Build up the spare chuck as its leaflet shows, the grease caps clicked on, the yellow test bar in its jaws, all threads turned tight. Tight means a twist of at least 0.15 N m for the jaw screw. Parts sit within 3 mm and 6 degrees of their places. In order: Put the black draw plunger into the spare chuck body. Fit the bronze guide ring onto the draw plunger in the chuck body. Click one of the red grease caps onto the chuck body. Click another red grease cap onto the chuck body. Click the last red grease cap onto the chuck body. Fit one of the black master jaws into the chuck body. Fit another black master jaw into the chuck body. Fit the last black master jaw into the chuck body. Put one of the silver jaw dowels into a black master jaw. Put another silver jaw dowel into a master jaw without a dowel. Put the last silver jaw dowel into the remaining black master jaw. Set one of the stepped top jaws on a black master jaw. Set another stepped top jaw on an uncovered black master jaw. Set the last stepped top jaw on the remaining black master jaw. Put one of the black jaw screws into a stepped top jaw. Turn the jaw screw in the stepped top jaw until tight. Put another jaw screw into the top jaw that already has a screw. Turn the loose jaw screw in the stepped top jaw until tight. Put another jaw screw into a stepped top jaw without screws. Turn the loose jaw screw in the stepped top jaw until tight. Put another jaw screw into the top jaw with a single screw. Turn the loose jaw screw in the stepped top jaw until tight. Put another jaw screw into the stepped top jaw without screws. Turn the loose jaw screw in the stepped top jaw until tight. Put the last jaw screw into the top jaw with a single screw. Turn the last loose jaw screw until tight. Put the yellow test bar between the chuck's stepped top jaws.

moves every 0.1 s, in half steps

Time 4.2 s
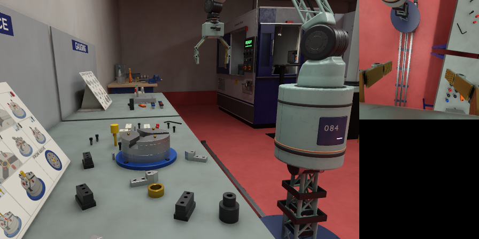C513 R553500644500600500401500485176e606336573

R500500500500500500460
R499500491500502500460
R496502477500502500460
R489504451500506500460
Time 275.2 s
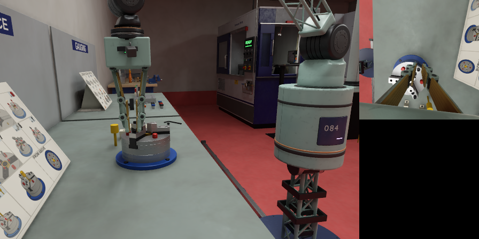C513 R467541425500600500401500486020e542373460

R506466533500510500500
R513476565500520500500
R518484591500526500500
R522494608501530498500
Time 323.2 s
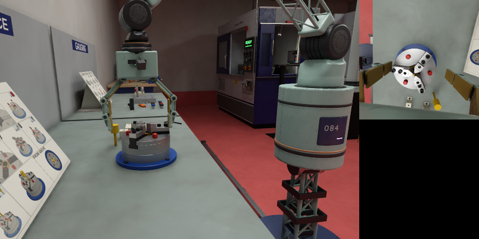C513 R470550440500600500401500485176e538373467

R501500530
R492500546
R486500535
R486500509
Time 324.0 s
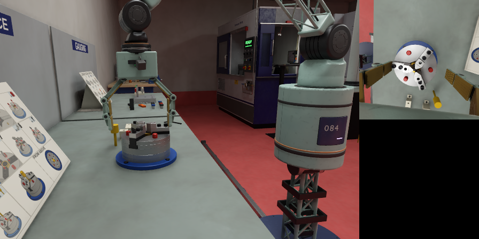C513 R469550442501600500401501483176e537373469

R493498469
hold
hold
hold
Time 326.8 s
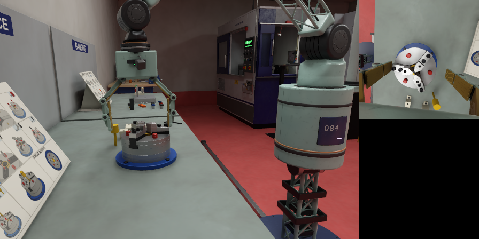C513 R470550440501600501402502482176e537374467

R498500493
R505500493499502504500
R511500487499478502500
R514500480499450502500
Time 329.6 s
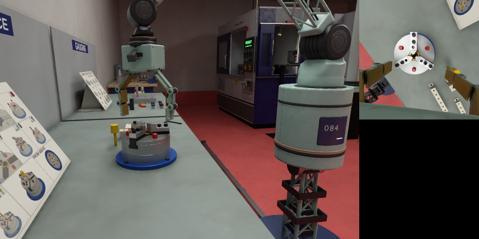C513 R472543455500600500412500547176e541367477

R517452494500502500460
R535466488501504498460
R563486478501508498500
R581498470501512498460
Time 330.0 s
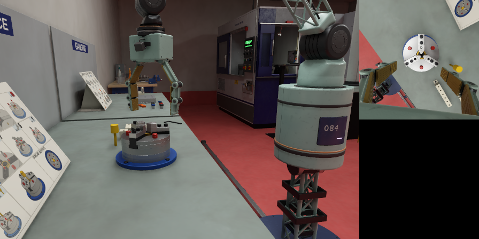C513 R481537452499600500414500551144e548360477

R578510473501510498460
R550520481501506498460
R524532493501504498460
R510534497500502496460
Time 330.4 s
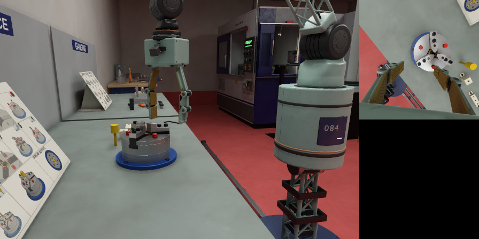C513 R491542448499600501416499555101e552358472

R503522499499500497460
R504508501499500497460
R506498502500500500460
R502500501500500500460
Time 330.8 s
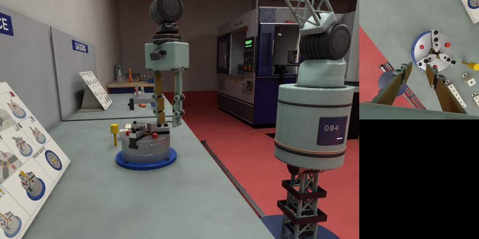C513 R492544448500600500416500555044e551360472

R500500500500500500460
R500500500500500500463
hold
hold
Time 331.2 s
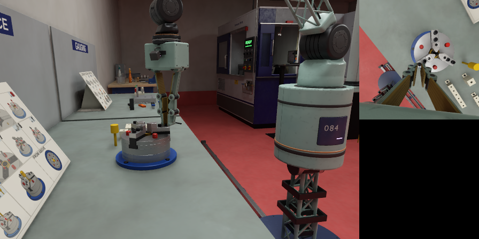C513 R492544448500600500417500555011e550360472

hold
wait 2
R503500497500532500500
R506500496500564500500
R504500495500556500500
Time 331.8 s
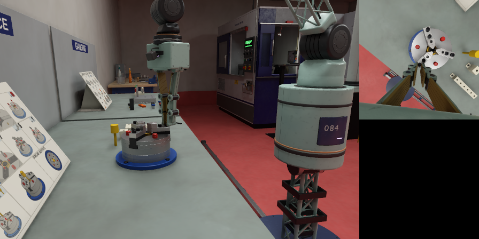C513 R492544448499600501435499576011e551359472

hold
R501500498
R501500498498500499500
hold
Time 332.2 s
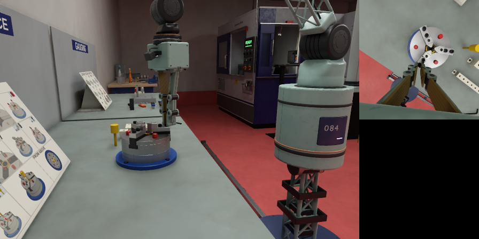C513 R492544448500600500439500579010e551360471

hold
R501500496500534500500
R504500495500564500500
R504500495500556500500
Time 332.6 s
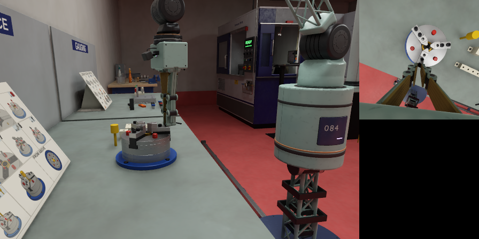C513 R493544447499600501463499593011e551359471

hold
R501500498
R500500500498502499500
hold
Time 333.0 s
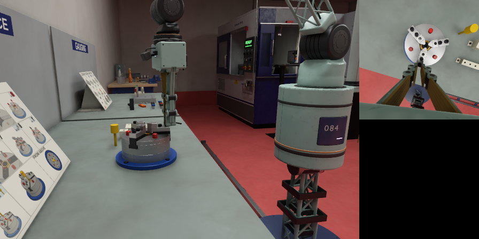C513 R493544447500600500467500595011e551359471

hold
R501500498500500500510
R501500498500500500508
hold
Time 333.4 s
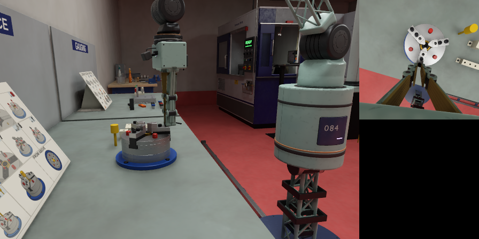C513 R493544447500600500467500595014e551359471

hold
hold
hold
hold
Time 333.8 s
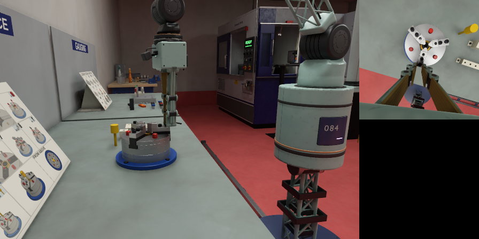C513 R493544447500600500468500595019e551359471

hold
hold
R500486500
R497472501500500500527
R486464509
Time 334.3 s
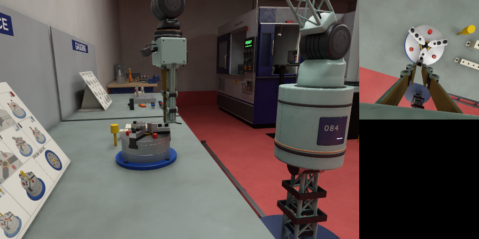C513 R493540447499600500467500595026e553358472

R467470517
R440480532
R417486542
R402494551
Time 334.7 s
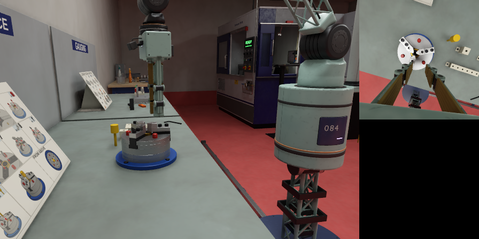C513 R479536454500600500467500595046e550358477

R399498553
R399502553
R399508553
R401516553
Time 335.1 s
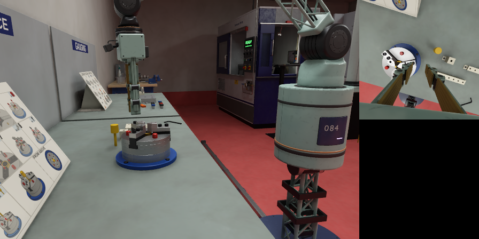C513 R458536465502600500467501595046e539367484

R401520553
R407528549
R419536541
R446536528
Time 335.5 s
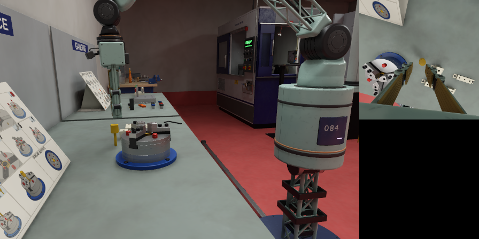C513 R440542475502600499468501595046e527378490

R473532515
R492518503
hold
hold
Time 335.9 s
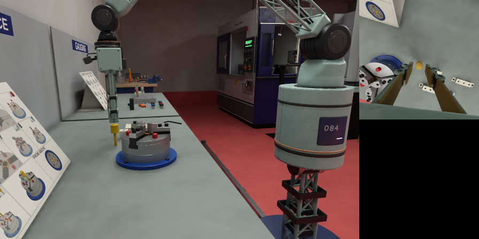C513 R438545476500600500467500595046e524382491

hold
R500500500
hold
hold
R500512500
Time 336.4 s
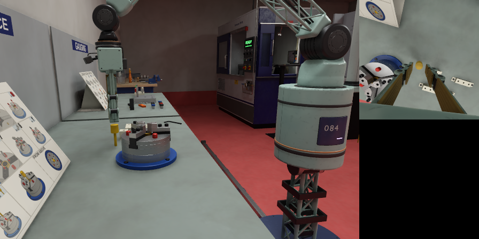C513 R438545476500600500468500595046e524381491

R499526502
R499536502
R500536500
R503526499
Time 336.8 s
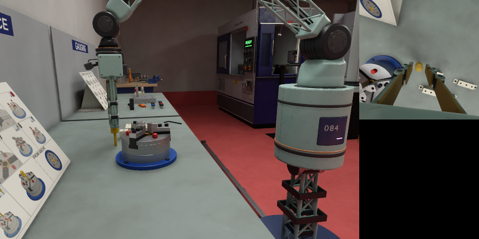C513 R438552476500600500468500595046e522385490

R500516500500500500500
hold
hold
R500500500500500500473
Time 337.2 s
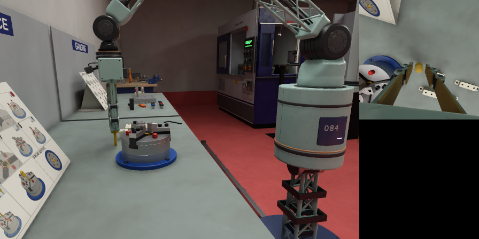C513 R438554476500600500468500595046e521386490

hold
hold
hold
hold
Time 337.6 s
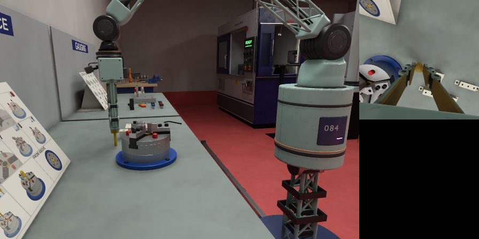C513 R438554476500600500468500595029e521386490

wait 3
R500484500
R503464499
R510430491
R518406481
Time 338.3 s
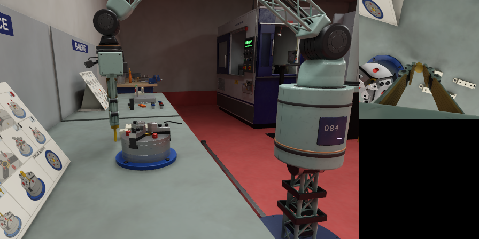C513 R439547475500600500468500595029e524382490

R534396468
R548402455
R562418441
R572430432
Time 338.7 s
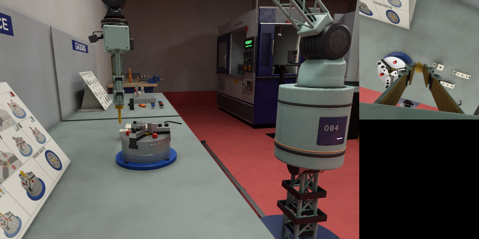C513 R448527467499600500468499595029e538367487

R579448426
R583460421
R582478423
R576494429
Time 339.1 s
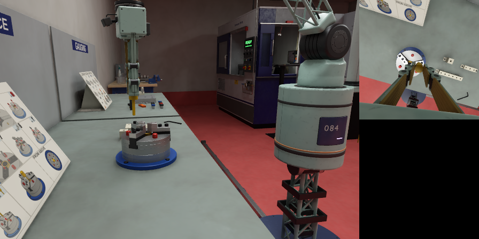C513 R464518451498600501468499595029e551357479

R555510449
R531518469
R513514488
hold
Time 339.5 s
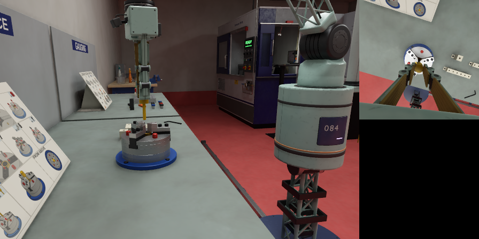C513 R472521443500600501467499595029e554356475

R500500500
hold
hold
hold
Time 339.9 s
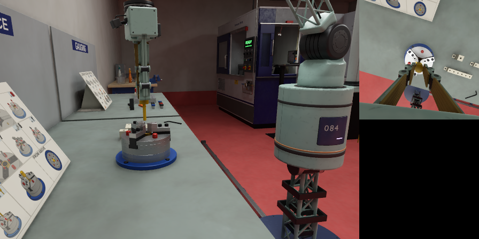C513 R472521443500600500468500595029e553356475

hold
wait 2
R500504500
R500510500
R500512500
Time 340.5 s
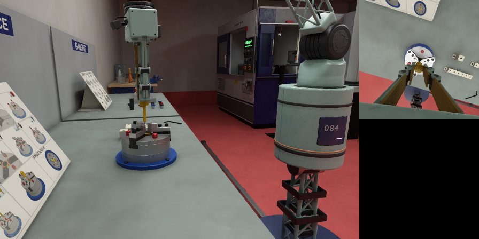C513 R472522443500600500468500595029e553357475

R502510501
R502506501
R500506500
hold
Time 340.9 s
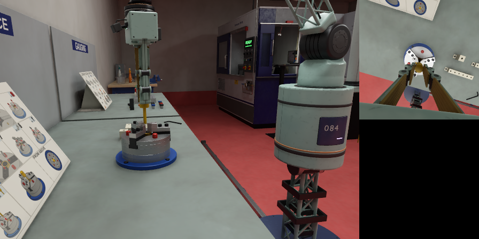C513 R473524443500600500468500595029e552358474

hold
hold
R500506500
R500514500
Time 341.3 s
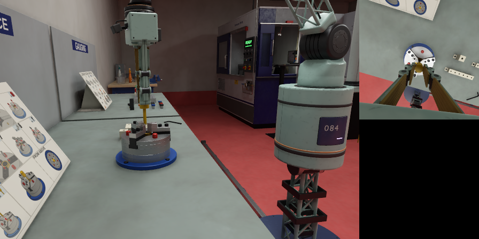C513 R473525443500600500468500595029e552358474

R500520500
R500520500
R500520500
R500522500
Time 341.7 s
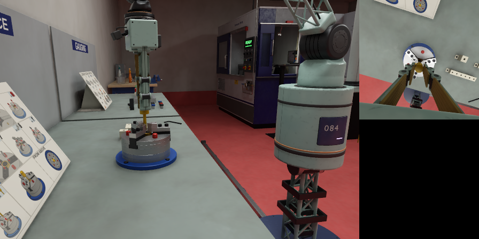C513 R472530443500600500468500595029e549360473

R502522501
R500520500
R500518500
R500518500
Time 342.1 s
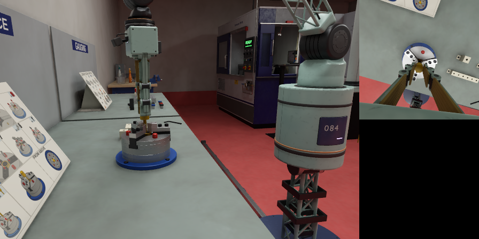C513 R472534443500600500467500595029e547362472

R500514500
R500508500
hold
hold
hold
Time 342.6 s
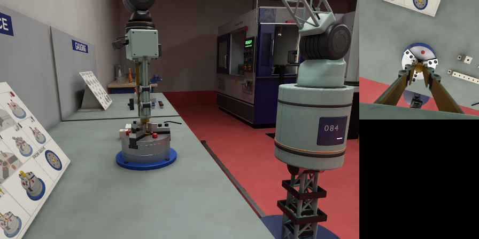C513 R472536443500600500468500595029e546363472

R500500500500500500511
hold
hold
hold
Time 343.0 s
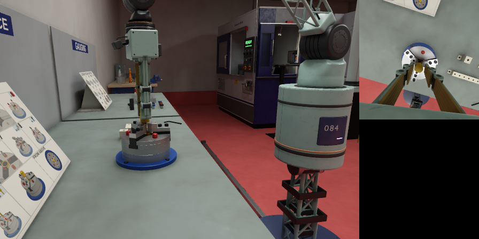C513 R472536443500600500468500595040e546363472

hold
hold
R500490500
R500474500
R500450500
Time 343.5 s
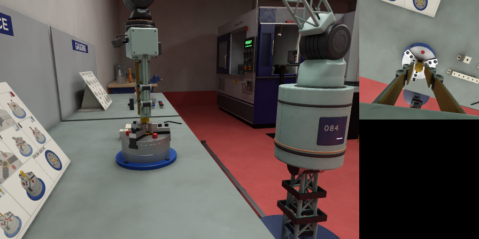C513 R472533443500600500468500595040e547362472

R500430500500500500530
R500420500
R500422500
R500442500
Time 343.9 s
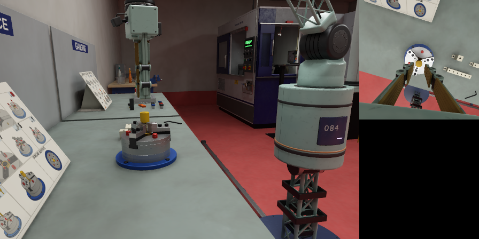C513 R473518443499600500468500595040e555355475

R498464499
R500486500
hold
hold
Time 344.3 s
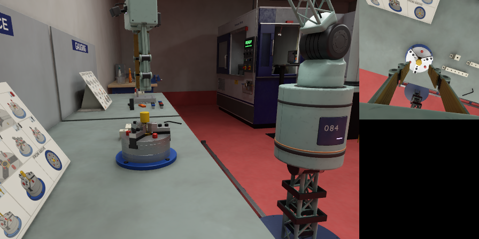C513 R472513443500600500468500595070e557353476

hold
hold
hold
hold
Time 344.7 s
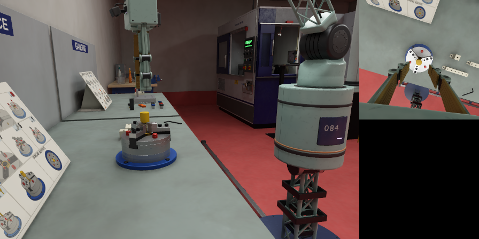C513 R472513443500600500468500595070e557353476

hold
hold
hold
hold
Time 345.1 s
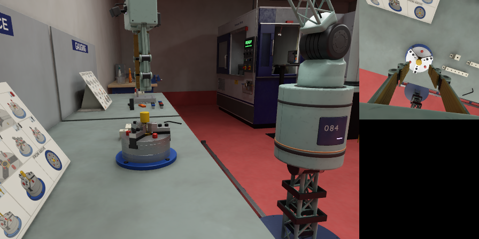C513 R472513443500600500468500595070e557353476

done
